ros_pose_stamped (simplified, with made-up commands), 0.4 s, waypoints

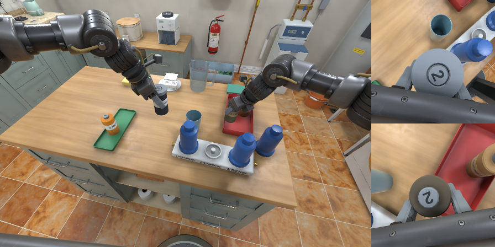R 678 -166 116, 36 22 -91, 51 -86 -1, 53. L 594 147 226, 18 -38 -91, -90 -43 0, 54. Base. Head 5 49. Camera 128 6 634, 65 6 -75, 9 -100 0
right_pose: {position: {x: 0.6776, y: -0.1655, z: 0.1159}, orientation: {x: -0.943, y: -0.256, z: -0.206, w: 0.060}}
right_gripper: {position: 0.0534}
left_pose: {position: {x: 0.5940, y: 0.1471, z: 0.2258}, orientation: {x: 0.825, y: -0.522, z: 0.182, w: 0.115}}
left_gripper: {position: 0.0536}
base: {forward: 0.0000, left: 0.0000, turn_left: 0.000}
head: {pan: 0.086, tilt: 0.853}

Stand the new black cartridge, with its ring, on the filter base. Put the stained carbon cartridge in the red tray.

right_pose: {position: {x: 0.7243, y: -0.1931, z: 0.1153}, orientation: {x: -0.975, y: 0.052, z: -0.215, w: -0.013}}
right_gripper: {position: 0.0435}
left_pose: {position: {x: 0.5482, y: 0.0419, z: 0.2693}, orientation: {x: 0.784, y: -0.582, z: 0.175, w: 0.130}}
left_gripper: {position: 0.0437}
base: {forward: 0.0000, left: 0.0000, turn_left: 0.001}
